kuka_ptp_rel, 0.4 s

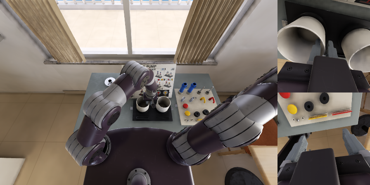R joints 58 23 31 89 0 37 -57, 274 -530 212, 0 0 -100, -1 -100 0, 94. L joints -39 48 24 83 0 26 39, 391 -80 93, -1 1 -100, 0 -100 -1, 19. Torso joints 807. Base. Head 0 58. Camera 11 -3 860, 53 0 -85, 0 -100 0

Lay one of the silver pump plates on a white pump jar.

R: PTP_REL {A1 -0.06, A2 -0.02, A3 -0.01, A4 0.00, A5 -0.03, A6 0.03, A7 0.09}
L: PTP_REL {A1 2.58, A2 -7.83, A3 -0.39, A4 5.30, A5 0.07, A6 2.85, A7 3.49}
